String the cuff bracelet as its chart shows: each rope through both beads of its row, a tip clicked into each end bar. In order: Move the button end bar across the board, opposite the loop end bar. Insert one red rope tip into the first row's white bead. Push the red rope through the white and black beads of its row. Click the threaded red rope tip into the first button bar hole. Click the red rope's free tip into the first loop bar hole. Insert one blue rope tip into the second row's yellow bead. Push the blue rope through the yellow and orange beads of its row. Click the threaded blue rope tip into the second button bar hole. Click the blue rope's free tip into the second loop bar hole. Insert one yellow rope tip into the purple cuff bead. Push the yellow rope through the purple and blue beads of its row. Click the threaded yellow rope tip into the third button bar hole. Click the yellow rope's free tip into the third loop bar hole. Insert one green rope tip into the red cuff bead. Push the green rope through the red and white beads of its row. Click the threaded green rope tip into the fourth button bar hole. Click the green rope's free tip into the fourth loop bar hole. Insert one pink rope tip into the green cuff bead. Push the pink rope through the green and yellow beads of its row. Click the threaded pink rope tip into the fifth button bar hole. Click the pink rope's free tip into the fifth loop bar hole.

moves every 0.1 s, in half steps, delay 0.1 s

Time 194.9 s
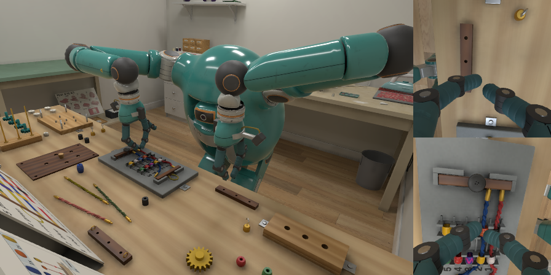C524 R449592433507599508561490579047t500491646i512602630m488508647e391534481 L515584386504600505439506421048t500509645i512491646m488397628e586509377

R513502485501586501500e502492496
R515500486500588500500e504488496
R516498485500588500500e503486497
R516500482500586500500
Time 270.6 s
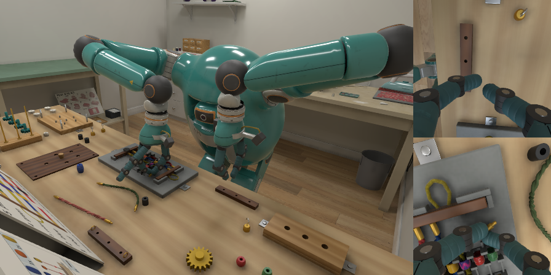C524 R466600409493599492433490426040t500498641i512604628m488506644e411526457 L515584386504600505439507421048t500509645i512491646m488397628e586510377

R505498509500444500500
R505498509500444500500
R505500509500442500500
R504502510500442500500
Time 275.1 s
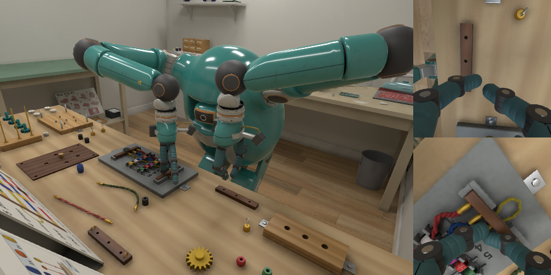C524 R474600414500600492526493404039t500499641i512604628m488508643e411528456 L515584386504600505439506421048t500509645i512491646m488397628e586510377

Rt500499498m500488499
Rt500500496m500490500
Rm500489499
Rt500507494m500488496
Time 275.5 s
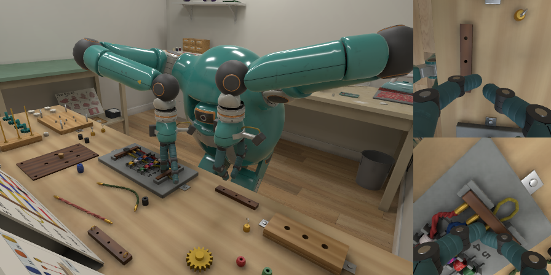C524 R474599414500600492527492404043t500494642i512604628m488503645e411528456 L515584386504600505439506421048t500509645i512491646m488397628e586510377

Rt500513492m500489495
hold
Rt500501502m500506503
Rt500503502m500511505
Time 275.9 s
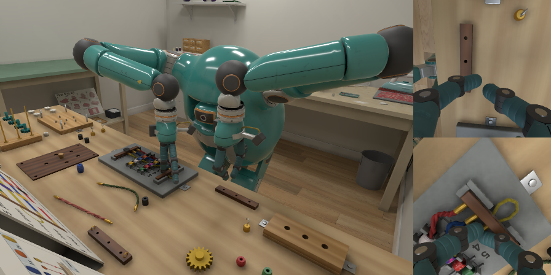C524 R474599414500600492527492404043t500493642i512604628m488503645e411528456 L515584386504600505439506421048t500509645i512491646m488397628e586510377

Rt500505501m500514506
Rt500506498m500515505
Rt500506496m500514504
Rt500502496m500511503
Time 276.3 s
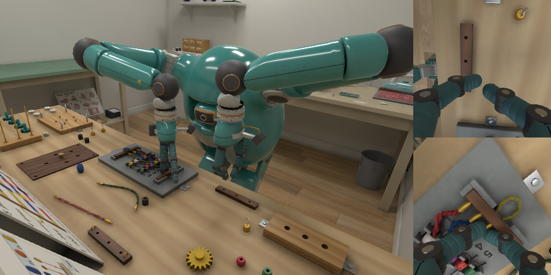C524 R474599415500600492527492404042t500497643i512604628m488509649e410528457 L515584386504600505439506421048t500509645i512491646m488397628e586510377

Rt500497497m500509502
Rt500494501m500506501
Rt500493504m500505501
Rt500495504m500503500
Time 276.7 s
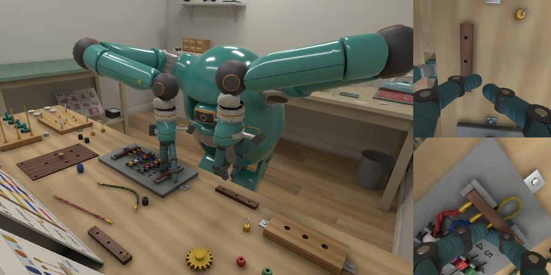C524 R474599415500600492527492404044t500495641i512604628m488509648e410528457 L515584386504600505439506421048t500509645i512491646m488397628e586510377

Rt500498503m500502500
Rt500501501m500501500
Rt500504499m500501501
Rt500505498m500501502
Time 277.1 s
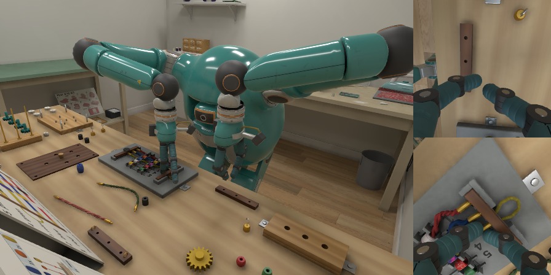C524 R474599414500600492527492404045t500493644i512604628m488508647e411528456 L515584386504600505439506421048t500509645i512491646m488397628e586510377

R500500503t500500501
R497500503t500497501m500501502
R494498503
R493494504t500497501m500499500
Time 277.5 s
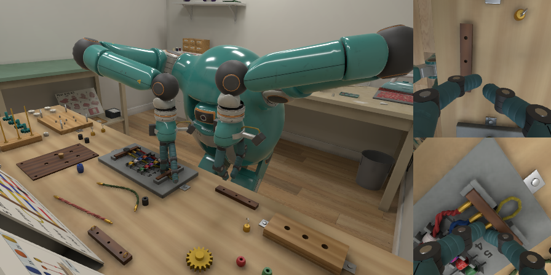C524 R474599415500600492527492404045t500494644i512604628m488508649e410527457 L515584386504600505439506421048t500509645i512491646m488397628e586510377

R493486504m500498499
R494478503t500499501m500500498
R499466501t500499501m500501498
R500460500
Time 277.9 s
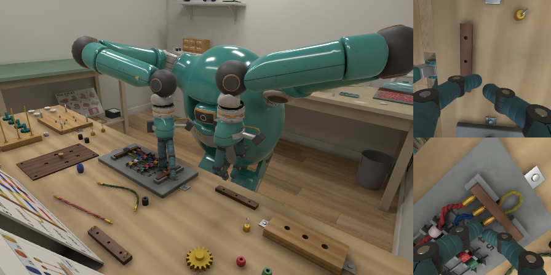C524 R472596415500600492527492404047t500491645i512604628m488507648e409525459 L515584386504600505439506421048t500509645i512491646m488397628e586510377

R500474500m500502499
hold
Rm500501500
hold
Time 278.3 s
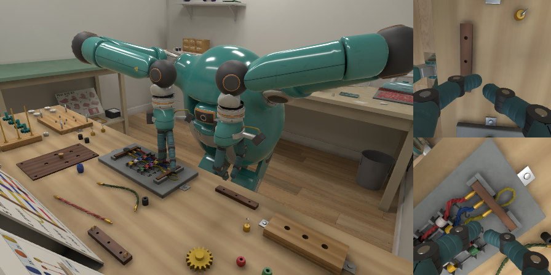C524 R472591415500600492527492404049t500491646i512604628m488509646e409523459 L515584386504600505439506421048t500509645i512491646m488397628e586510377

Ri500495505m500511501
Ri500483513m500513501
Ri500479515m500522505
Rm500523504
Ri500477511m500524502
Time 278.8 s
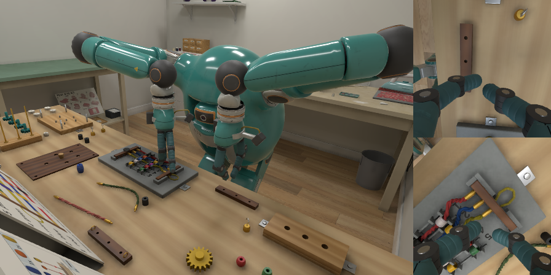C524 R472591415500600492527492404049t500490646i512587641m488526650e409523459 L515584386504600505439506421048t500509645i512491646m488397628e586510377

Ri500477510m500524500
Ri500476508m500524498
Ri500476506m500524496
Ri500475504m500524494
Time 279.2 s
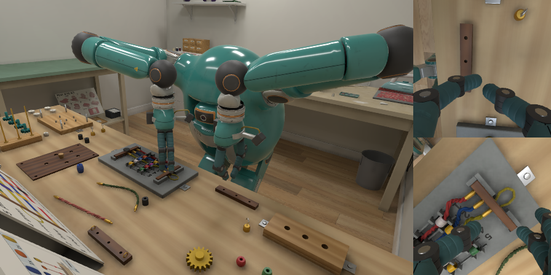C524 R472591415500600492527492404051t500490646i512561652m488556650e409523459 L515584386504600505439506421048t500509645i512491646m488397628e586510377

Ri500475502m500523492
Ri500475500m500523490
Ri500475498m500522488
Ri500481497m500518489
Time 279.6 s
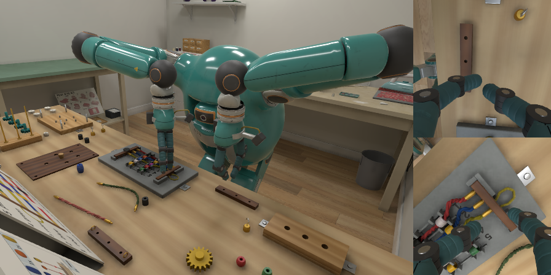C524 R472591415500600492527492404050t500491646i512531654m488584641e409523459 L515584386504600505439506421048t500509645i512491646m488397628e586510377

R494500497500494500500i500486496m500513491
R464498482500464500500i500491496m500510493e484506515
R433498464501432501500i500492496e472510526
R419498458503416500500i500494496
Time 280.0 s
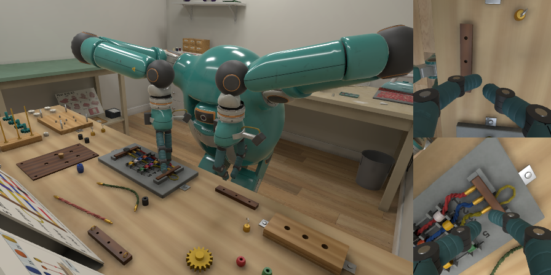C524 R467591413501600492544492411050t500490646i512513650m488602629e406524462 L515584386504600505439506421048t500509645i512491646m488397628e586510377

R416498458503412500500
R419498458501412499500
R419500458500414500500
R419498458501412501500e499512499
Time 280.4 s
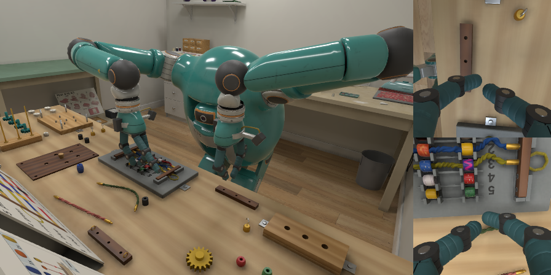C524 R450590403506600496589493455048t500491646i512508646m488604628e401531466 L515584386504600505439506421048t500509645i512491646m488397628e586510377

R423502459501414501500e504508493
R435518465500426500500
R448534474500444500500
R472524485499470501500
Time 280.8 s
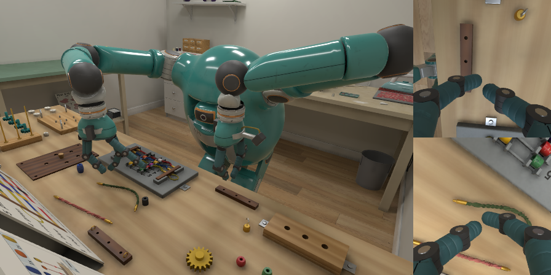C524 R434593395508600501599492511048t500491646i512508646m488604628e402535464 L515584386504600505439506421048t500509645i512491646m488397628e586510377

R492508494500490503500
hold
hold
R499522517
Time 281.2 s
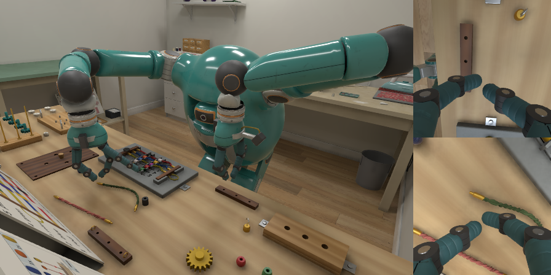C524 R432595394506600502598493520048t500491646i512508646m488603628e402535463 L515584386504600505439506421048t500509645i512491646m488397628e586510377

R498540530
R498540527499500499500
R498526513
R501518504
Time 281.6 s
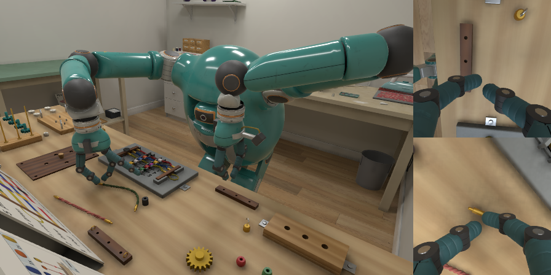C524 R431602399507600501598493520048t500491646i512508646m488603628e399539467 L515584386504600505439506421048t500509645i512491646m488397628e586510377

R501514501
hold
R500508500501500499500t500501499
Rt500503498i500500501
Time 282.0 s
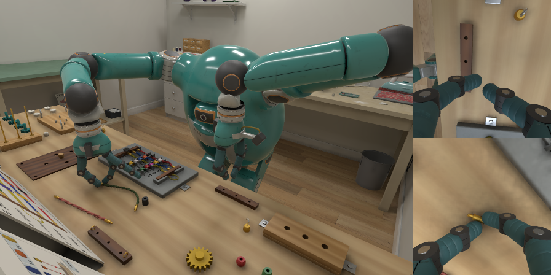C524 R431603399507600500598493520047t500492645i512508646m488603628e399540467 L515584386504600505439506421048t500509645i512491646m488397628e586510377

Rt500504497
Rt500508494i500492496
Rt500511492i500489493
Rt500513492i500488493
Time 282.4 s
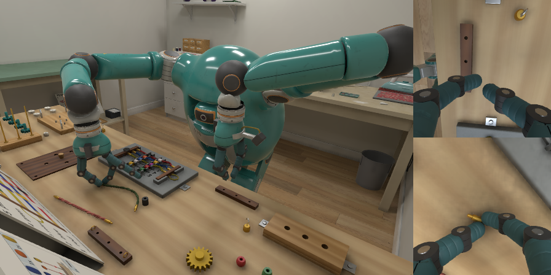C524 R432604399507600501598493520042t500496642i512506645m488603628e399540467 L515584386504600505439506421048t500509645i512491646m488397628e586510377

Rt500514492i500486492
Rt500515491i500484490
Rt500517490i500482489
Rt500519488i500481489
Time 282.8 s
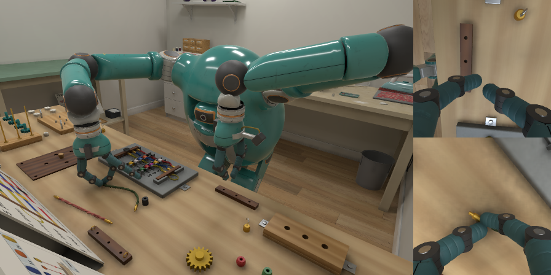C524 R431604399507600501598493520041t500497641i512506644m488603628e399540467 L515584386504600505439506421048t500509645i512491646m488397628e586510377

hold
hold
hold
R500496500
R500490500
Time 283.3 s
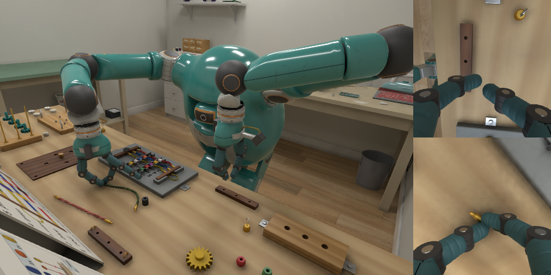C524 R431604399507600501598493520040t500499641i512507644m488603628e399540467 L515584386504600505439506421048t500509645i512491646m488397628e586510377

R501478499
R500468497
R500454494e504470499
R502440493500502500500
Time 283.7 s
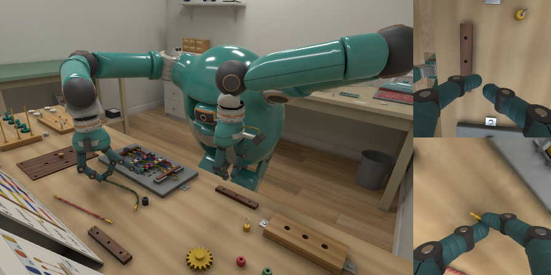C524 R432597398507600501598493520040t500499641i512507644m488603628e399536467 L515584386504600505439506421048t500509645i512491646m488397628e586510377

R503426492
R503416489
R503406483500502500500
R506402478
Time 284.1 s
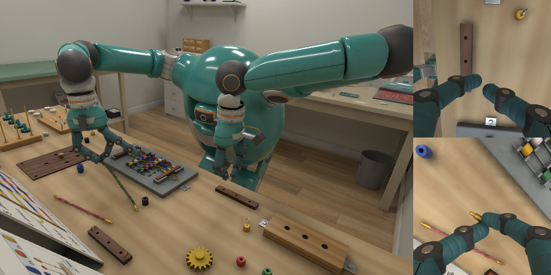C524 R432579396507600501598493518040t500499641i512507644m488603628e402528465 L515584386504600505439506421048t500509645i512491646m488397628e586510377

R509408472501502501500e538450476
R511416468500504500500
R511434462500504500500
R513456458
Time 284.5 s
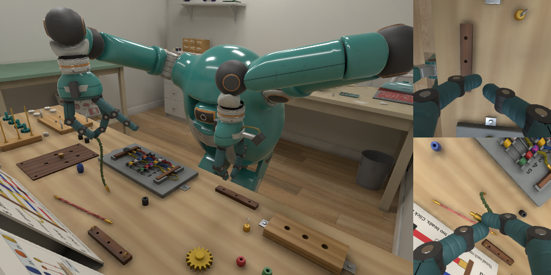C524 R434561389507600501598492516040t500499642i512507644m488603628e411519459 L515584386504600505439506421048t500509645i512491646m488397628e586509377

R515474458500502500500
R517494462499504501500
R516516471
R519532479500502500500
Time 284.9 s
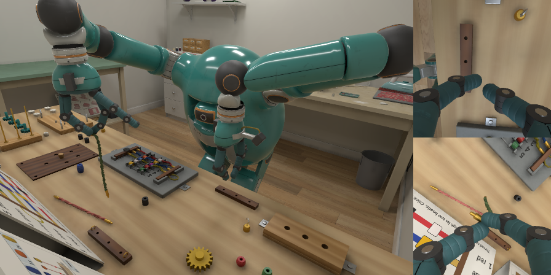C524 R438559381507600501599493514040t500499642i512507644m488603628e420518452 L515584386504600505439506421048t500509645i512491646m488397628e586509377

R521546494t500499500i500492498
R524554508t500500498i500487497
R526556522t500500496i500485495e471520513
R529554533i500484494e467514520
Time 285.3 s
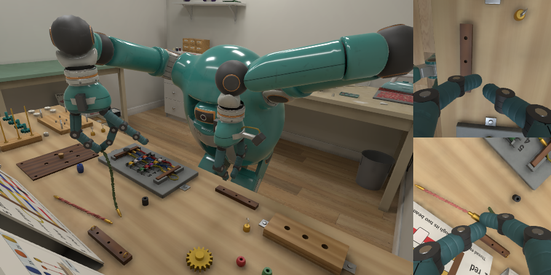C524 R443570382507600501599493514042t500494642i512503644m488603628e417523452 L515584386504600505439506421048t500509645i512491646m488397628e586510377

R533554541t500507494i500484492
R537554545499500499500t500515491i500487491
R540550548
R539548551497500497500
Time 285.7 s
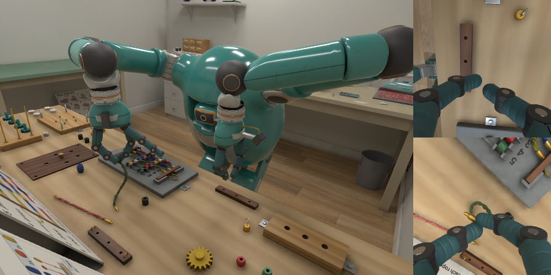C524 R451582392507600500599493514043t500493641i512503644m488603628e410528457 L515584386504600505439506421048t500509645i512491646m488397628e586510377

R539544551497502494500t500510499i500501499
R538540549497502494500t500513497i500500498
R535536546495502494500i500498497e478512521
R533534543490502493500i500492495e475508526
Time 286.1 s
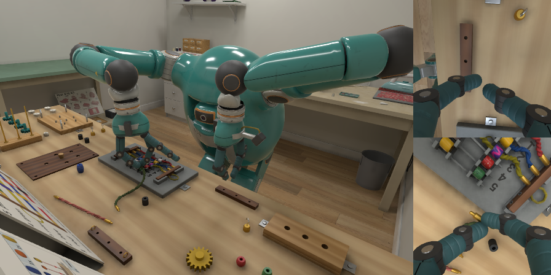C524 R459591402511599497599490513040t500499642i512509644m488603628e405532461 L515584386504600505439506421048t500509645i512491646m488397628e586510377

R529530539490502493500i500485494e478510523
R523524533492502494500i500484494e482512519
R516518526490502495500e484514518
R512514519492502497500
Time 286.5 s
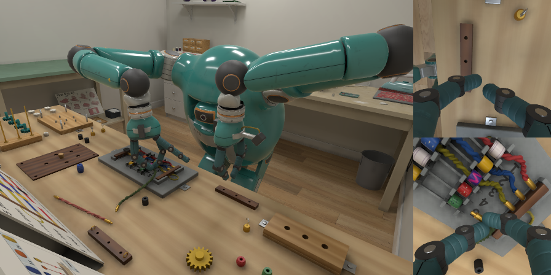C524 R465596409515598489598487512040t500499643i512508645m488603628e400534466 L515584386504600505439506421048t500509645i512491646m488397628e586510377

R508510514493502496500
R505506509
R501504504497500500500
hold
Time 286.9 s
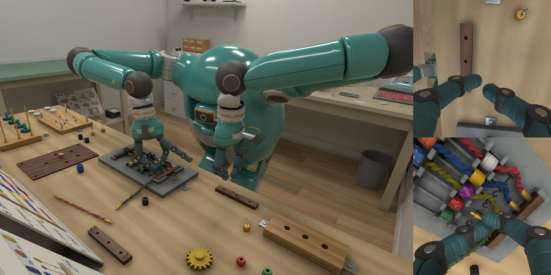C524 R466598411516598485598485511040t500499643i512508645m488603628e399536468 L515584386504600505439506421048t500509645i512491646m488397628e586510377

R500500500
hold
hold
hold
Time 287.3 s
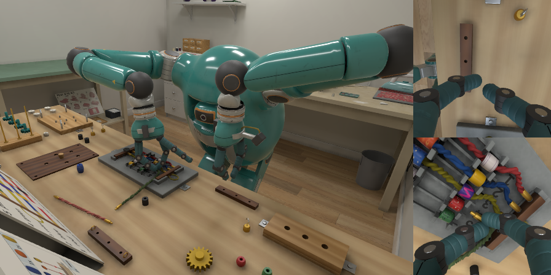C524 R466598411516598485598486511040t500499643i512508645m488603628e399536468 L515584386504600505439506421048t500509645i512491646m488397628e586510377

hold
hold
R493502501497510494500
R487502504495516491500
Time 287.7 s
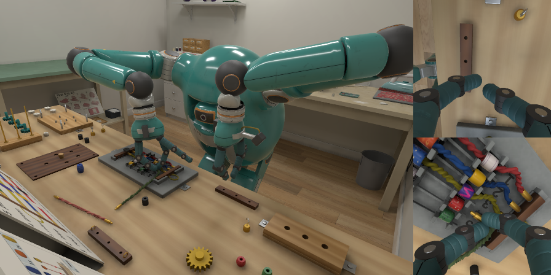C524 R466598411517597484598484509040t500499643i512508645m488603628e398536469 L515584386504600505439506421048t500509645i512491646m488397628e586510377

R486502505496512493500
R489502505497506497500
R493502504
R493502504
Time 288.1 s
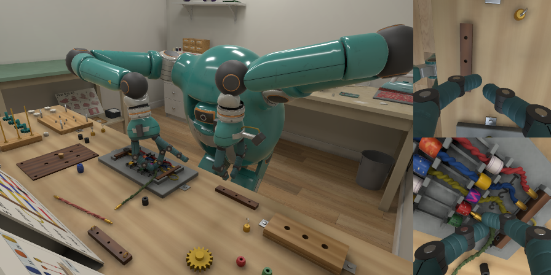C524 R463598412519596480598481503040t500499643i512508645m488603628e395537473 L515584386504600505439506421048t500509645i512491646m488397628e586510377

R491502505
R493500507
R496500504
hold
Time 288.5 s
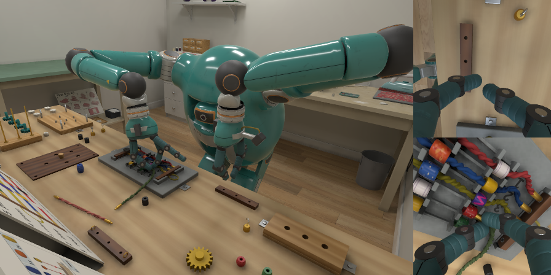C524 R462598413519596480598481504040t500499643i512508645m488603628e394537475 L515584386504600505439506421048t500509645i512491646m488397628e586510377

hold
hold
Rt500480508i500499500
Rt500467510i500499500
Rt500462510i500501500
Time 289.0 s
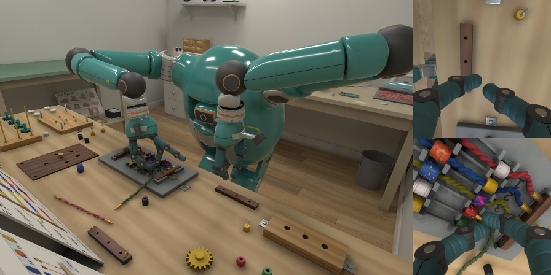C524 R462598413519596480598481504042t500496645i512507645m488603628e394537474 L515584386504600505439506421048t500509645i512491646m488397628e586510377

Rt500461507i500501500
R489512502501502501500t500464505
Rt500469504
Rt500472503
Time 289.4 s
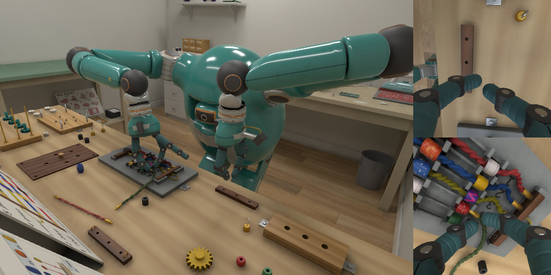C524 R464597413520596479598480504052t500486649i512508645m488603628e395536474 L516584386504600505439506421048t500509645i512491646m488397628e586510377

Rt500474502
hold
Rt500472503
Rt500471504
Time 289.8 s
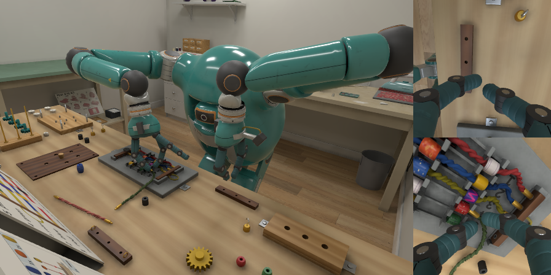C524 R464597413520596479598480504052t500486647i512508645m488603628e395537474 L516584386504600505439506421048t500509645i512491646m488397628e586510377

Rt500469505
R483512505t500473506
R483506505t500476506
R484504507
R486500505504504502500t500480504
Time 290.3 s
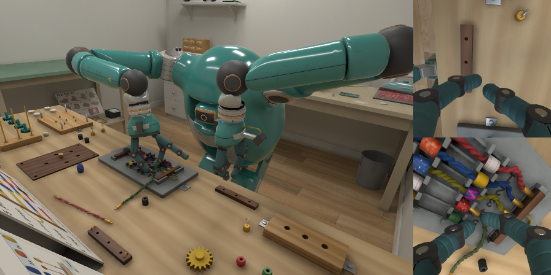C524 R464596413520596479598480504056t500483650i512508645m488603628e395536474 L516584386504600505439506421048t500509645i512491646m488397628e586510377

R489496505504508502500t500482504
R491496503507520502500t500485503
R494500500511530500500t500488501
R496500501514534500500t500491499e510488485
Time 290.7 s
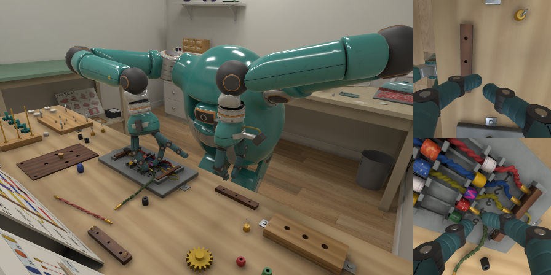C524 R463595413519596480598480494058t500480652i512508645m488603628e396535473 L515584386504600505439506421048t500509645i512491646m488397628e586510377

R499500501514534500500t500495497
R503500500511534500500t500499496
R506498500513534499500t500504496
R507496496513534499500t500509497
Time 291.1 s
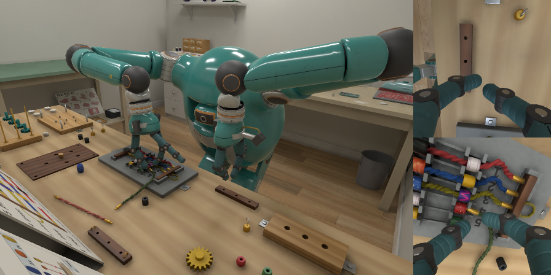C524 R463595413515598485593481469060t500478648i512508645m488603628e398533469 L515584386504600505439506421048t500509645i512491646m488397628e586511377

R507496496511534500500t500509499i500500501
R507498496510534499500t500507500
R504498496510530499500i500500501e513486488
R503498497506518500500t500503499
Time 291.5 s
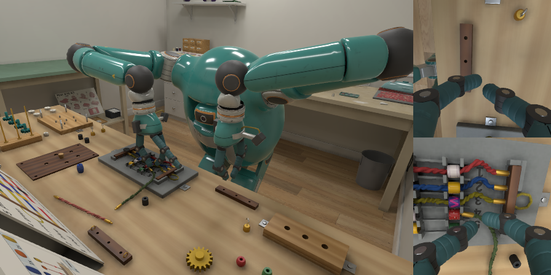C524 R465594412512599490582484445050t500488647i512508646m488603628e401531466 L515584386504600505439506421048t500509645i512491646m488397628e586510377

R501498499
hold
R500498500500500500500
Rt500497500i500510501
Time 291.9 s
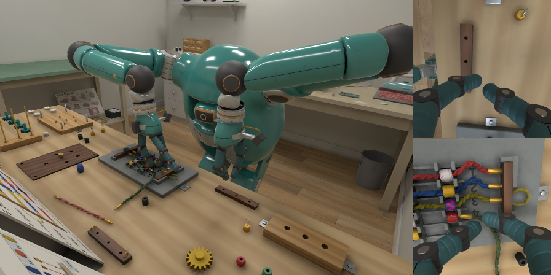C524 R465594412512599491579486440048t500491646i512508646m488603628e402530465 L515584386504600505439506421048t500509645i512491646m488397628e586509377

R500500500i500513500
Ri500520504
Ri500523504
Ri500523503
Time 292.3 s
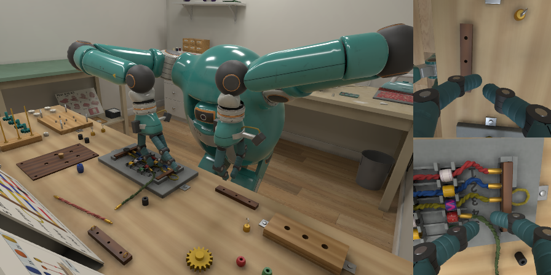C524 R465594412511599491579486440059t500488646i512524649m488603628e402530465 L515584386504600505439506421048t500509645i512491646m488397628e586509377

Ri500524501
Ri500524499
Ri500524497
Ri500524495
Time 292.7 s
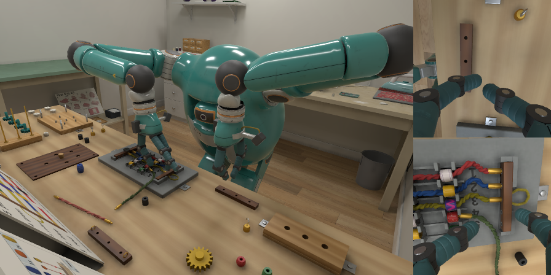C524 R465594412512599491579486440074t500488646i512553651m488603628e402530465 L515584386504600505439506421048t500509645i512491646m488397628e586509377

Ri500519495
Ri500514496
Ri500511496
Ri500508497
